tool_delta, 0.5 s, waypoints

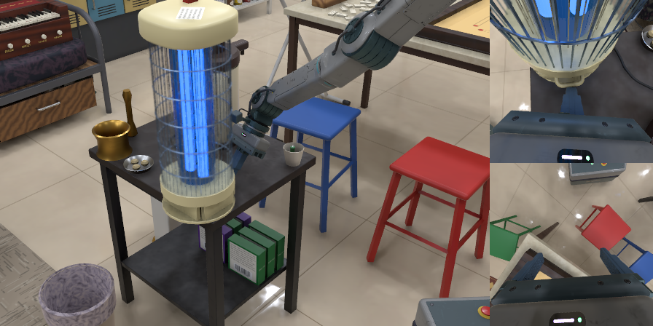R 948 512 1528, 0 100 0, -100 0 -4, 110. L -35 800 1226, -46 82 -33, -58 0 81, 0. Camera 832, 0 53 85, 100 0 0

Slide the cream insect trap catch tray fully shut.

R501500500500500500500 L500488399500501500555
